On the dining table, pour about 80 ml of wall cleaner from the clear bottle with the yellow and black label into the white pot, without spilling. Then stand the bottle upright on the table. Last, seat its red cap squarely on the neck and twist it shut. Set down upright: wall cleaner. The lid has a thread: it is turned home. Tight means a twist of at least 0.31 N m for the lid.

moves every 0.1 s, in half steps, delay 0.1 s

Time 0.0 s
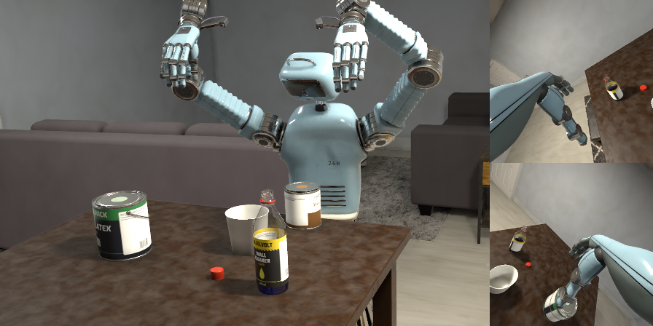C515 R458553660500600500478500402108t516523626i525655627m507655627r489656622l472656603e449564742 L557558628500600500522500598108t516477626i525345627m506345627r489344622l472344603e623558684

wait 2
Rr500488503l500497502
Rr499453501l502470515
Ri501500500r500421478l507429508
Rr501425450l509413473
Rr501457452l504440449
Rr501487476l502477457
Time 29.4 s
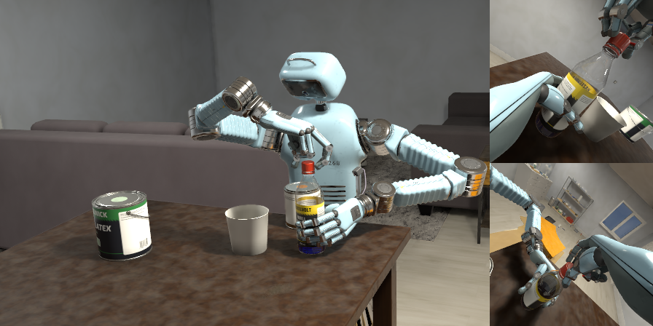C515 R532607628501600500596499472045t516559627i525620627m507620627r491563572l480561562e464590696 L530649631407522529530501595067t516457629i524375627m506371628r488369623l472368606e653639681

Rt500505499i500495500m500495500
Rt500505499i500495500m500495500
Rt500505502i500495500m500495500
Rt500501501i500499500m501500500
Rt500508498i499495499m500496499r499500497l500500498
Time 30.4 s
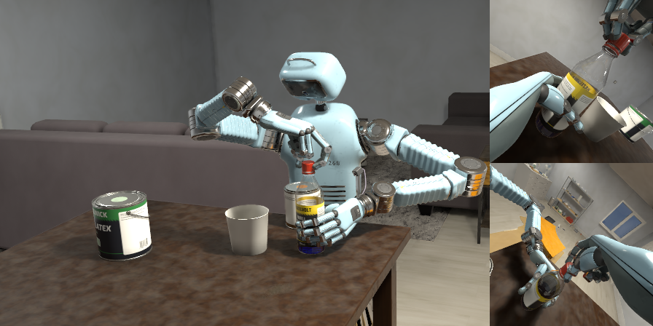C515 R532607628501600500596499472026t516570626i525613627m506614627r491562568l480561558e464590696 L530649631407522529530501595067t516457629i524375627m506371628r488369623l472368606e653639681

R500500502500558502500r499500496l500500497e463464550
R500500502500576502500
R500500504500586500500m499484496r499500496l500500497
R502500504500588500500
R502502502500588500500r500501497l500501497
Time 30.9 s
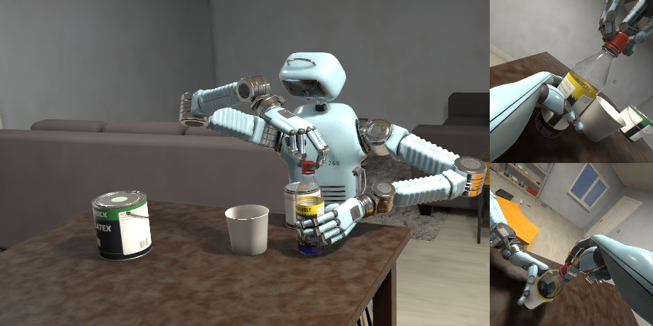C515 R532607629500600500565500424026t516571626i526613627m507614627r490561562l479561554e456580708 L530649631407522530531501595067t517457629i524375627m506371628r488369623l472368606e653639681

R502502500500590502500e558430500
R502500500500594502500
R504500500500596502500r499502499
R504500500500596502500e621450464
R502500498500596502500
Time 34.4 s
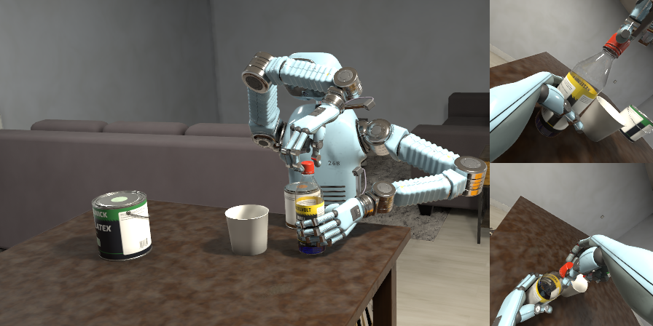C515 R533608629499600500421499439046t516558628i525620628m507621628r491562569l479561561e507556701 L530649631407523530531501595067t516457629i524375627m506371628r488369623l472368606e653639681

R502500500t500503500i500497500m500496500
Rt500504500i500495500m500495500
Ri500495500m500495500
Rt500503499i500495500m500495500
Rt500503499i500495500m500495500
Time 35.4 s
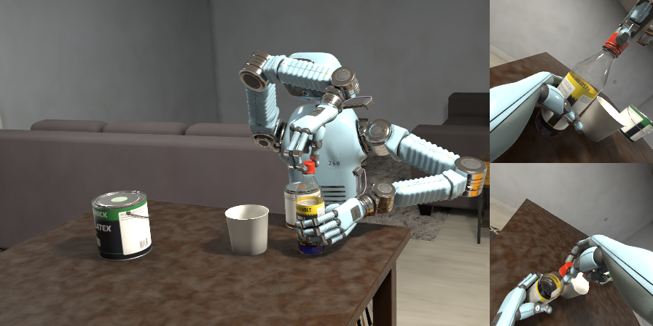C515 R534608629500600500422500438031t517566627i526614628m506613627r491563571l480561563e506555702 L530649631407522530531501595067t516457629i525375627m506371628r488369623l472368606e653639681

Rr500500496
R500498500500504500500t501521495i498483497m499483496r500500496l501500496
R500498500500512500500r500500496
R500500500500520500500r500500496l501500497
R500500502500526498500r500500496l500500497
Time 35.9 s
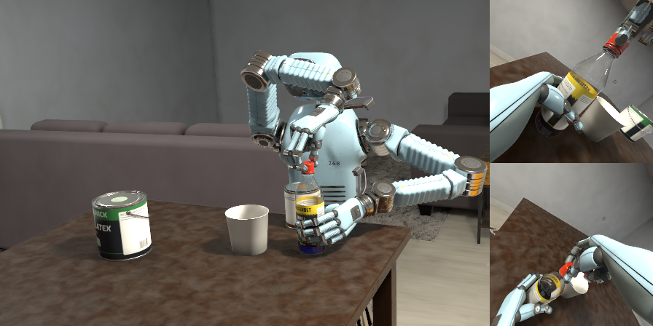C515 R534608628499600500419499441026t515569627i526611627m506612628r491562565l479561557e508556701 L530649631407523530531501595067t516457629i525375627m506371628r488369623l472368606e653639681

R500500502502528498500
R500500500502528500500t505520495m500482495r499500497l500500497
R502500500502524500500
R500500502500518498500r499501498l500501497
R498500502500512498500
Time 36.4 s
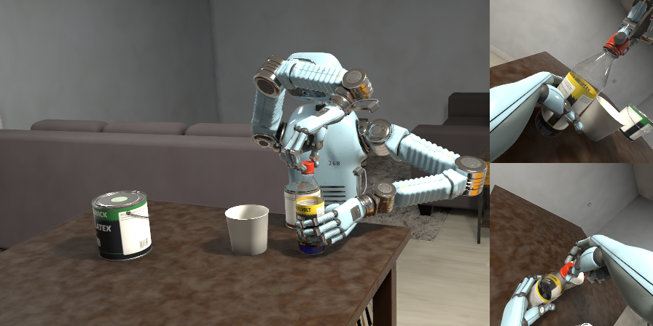C515 R534608628499600500408499461026t513568626i527610628m506612628r491561560l479561553e517560697 L530649631407522531532501595067t516457629i525375627m506371628r488369623l472368606e653639681

hold
Rt508521496r500502499
Li499514499l500502501
Rt507518496i497487497m500484495 Lt500488500i499512499m500506499r500503500
Rt503507499i499495499m500493499r499500500 Lt500495500i500505500m500502500r500501500l500501500
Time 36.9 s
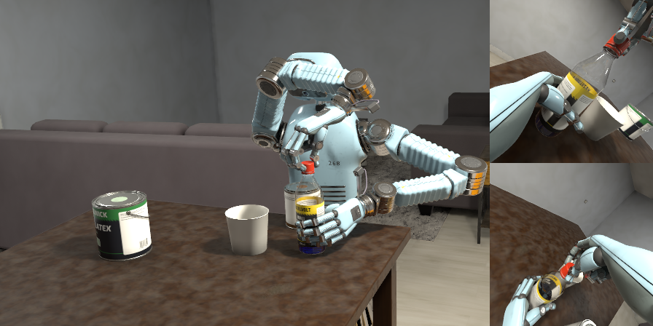C515 R534608628499600499406499465026t512569626i527610628m506612628r491563558l478562551e518560697 L530649631408522531532501595067t516457629i525375627m506371628r488369623l472368606e653638681

Rt500499499i500501500m500501500r500499501 Lt500500501i500499500m500499500r500499500l500499500
Rt500498500i500503500m499503500 Lt500500501i500497500m500497500r500497500l500497500
Rt500496500i500504500m499504500 Lt500502500i500496500m500496500r500495500l500495500
Rt502487502i500514500m500513500r500501504l501499504 Lt500514498i500483499m500482499r500485499l500483500
Rt504485501i500515499m501511499r500500505 Lt500520496i500480499m500482499r500487499l500485499
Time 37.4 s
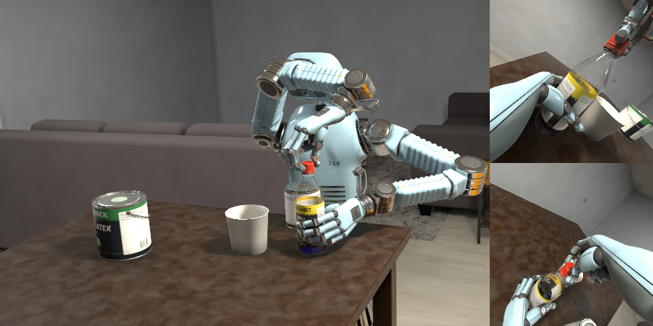C515 R534608628500600499406500466033t511565626i527613628m506616628r491562559l478562551e518561697 L530649631407523530531501595073t516459629i525371628m506368628r488366623l472364606e653639681

Rt505487501i498509499m501505499r500500509l501499508 Lt500519496i500483499m500489499r500491500l500492500
Rt503496500i498501499l501500504 Lt500505499i500494500l501499501
Rt501501500i499497500r499501505l500501504 Lt500496500l500500501
Rt500497500i500503501m500505500r499500503l501500502 Lt500494501i500498500m500497500r500497500l500498500
R500494500t500493500i500507501m500508500r500500503l501500502 L504500500t500502499i500493500m500492500r500492500l500497499
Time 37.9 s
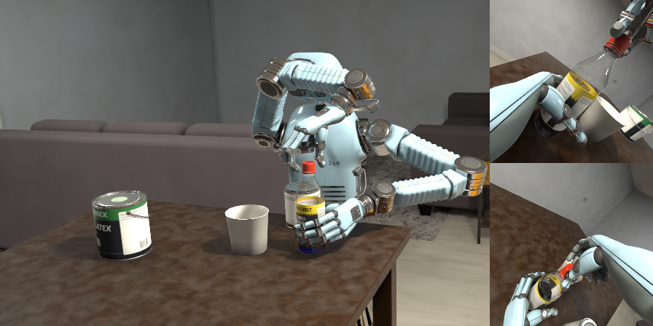C515 R534608628500600500406500466056t516553628i526625627m507624627r491562568l479561559e518561697 L530649631407522530531501595107t516476627i525352627m506352627r488352623l473349606e653639681

R500488500i500507500r500500502 L510498497
R498476502r500501501l501500502 L522496494l500497498
R498466504 L533494491
R495454511e506482516 L545490488
R490446519e498474522 L555486485
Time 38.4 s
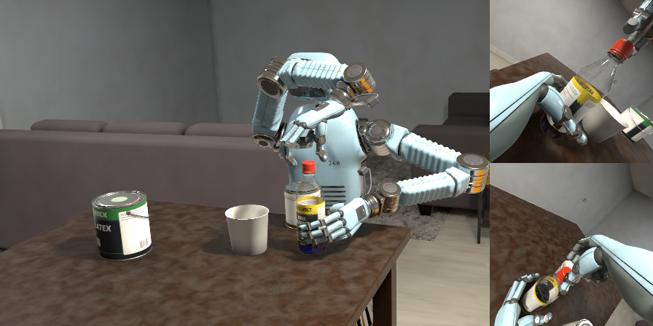C515 R533603629500600500406500466070t516546628i526632627m507632627r491563572l479561562e519560698 L534648629407522530531501595108t516477626i525345627m506345627r488344623l472345604e656637683

R485442528e488472525 L563480482
R481446534e482472526 L566474480
R483456532e482476524 L564470480
R486466525e488480519 L557468484
R490476517 L547470485
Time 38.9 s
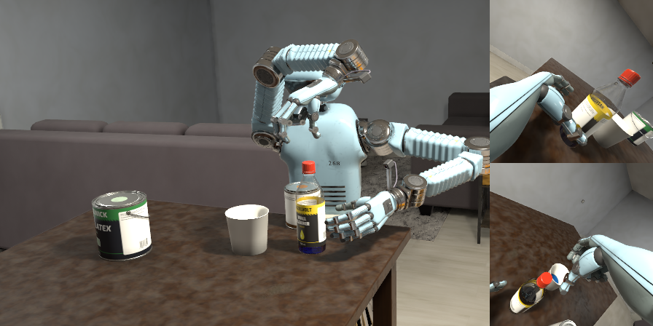C515 R530589636500600499406500466070t516546628i526632627m507632627r491563572l479561562e516553704 L551642624407522530531501595108t516477626i525345627m506345627r488344623l472344603e665625691

R493484511 L537476488
R497492506 L525484492
L516488494
hold
hold
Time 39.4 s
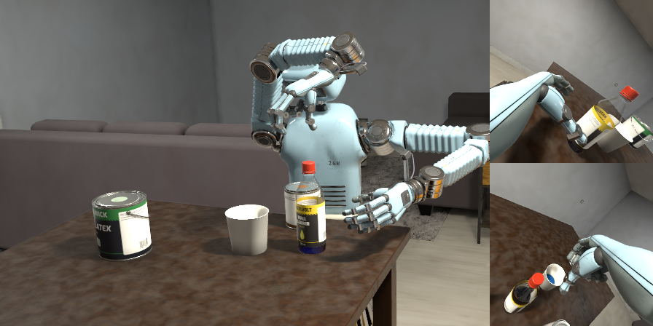C515 R528586638500600500406500466070t516546628i526632627m507632627r491563572l479561562e514550707 L561637621407522530531501595108t516477626i525345627m506345627r488344623l472344603e668617695

R498500500
hold
L500498502
hold
hold
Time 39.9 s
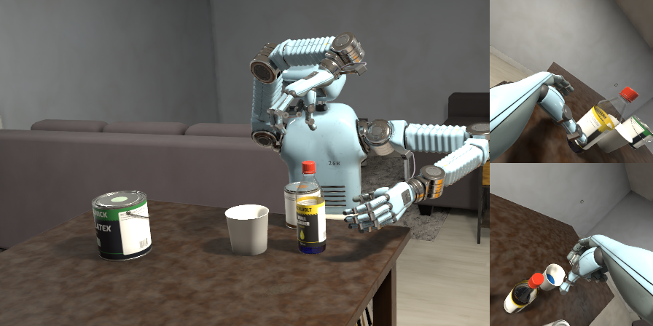C515 R528586638500600500406500466070t516546628i526632627m507632627r491563572l479561562e514551707 L561637621407522530531501595108t516477626i525345627m506345627r488344623l472344603e668617695

hold
hold
hold
hold
hold
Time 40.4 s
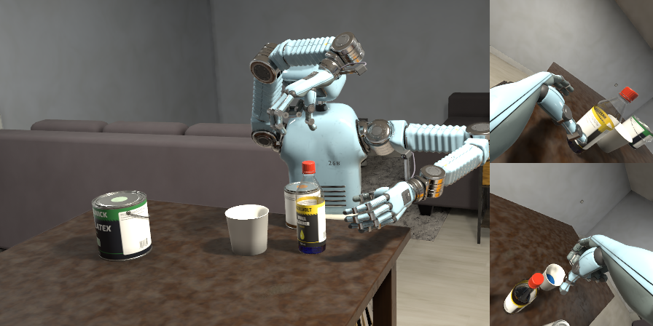C515 R528586638500600500406500466070t516546628i526632627m507632627r491563572l479561562e514551707 L561636621407522530531501595108t516477626i525345627m506345627r488344623l472344603e668617695

hold
hold
hold
hold
hold
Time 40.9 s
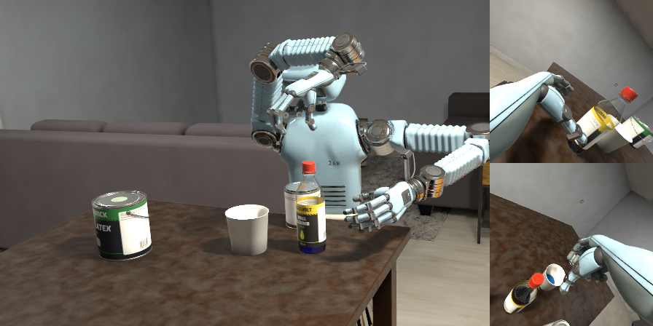C515 R528586638500600500406500466070t516546628i526632627m507632627r491563572l479561562e514551707 L561636621407522530531501595108t516477626i525345627m506345627r488344623l472344603e668617695

hold
hold
hold
hold
hold
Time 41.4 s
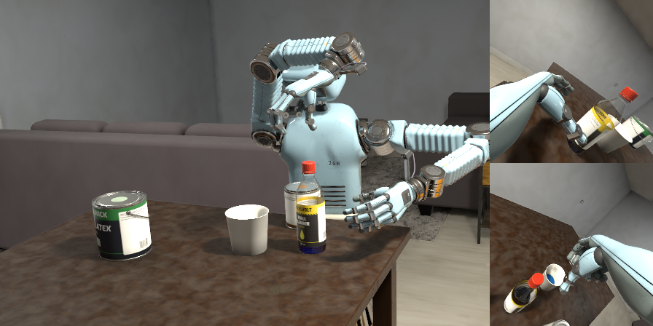C515 R528586638500600500406500466070t516546628i526632627m507632627r491563572l479561562e514551707 L561636621407522530531501595108t516477626i525345627m506345627r488344623l472344603e668617695

done
